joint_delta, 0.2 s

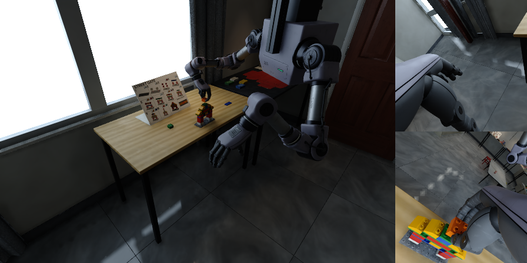R joints -4 55 117 95 -104 -90, 310 -374 189, 0 0 -100, -50 86 0, 25, tips 14 28 124, 22 67 125, 5 67 125, -12 42 56, -28 39 51. L joints 8 26 131 23 -99 17, 460 340 288, 0 0 -100, -100 0 0, 96, tips 15 12 123, 26 -105 124, 5 -106 125, -16 -106 122, -40 -102 103. Torso joints 533. Base. Camera 725 876 789, -23 -80 -55, -96 29 -1

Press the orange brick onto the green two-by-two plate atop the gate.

R501496498497496501485t507543478i498475491m500476489r500500500l500500501 L500500500499500500500 B500500500
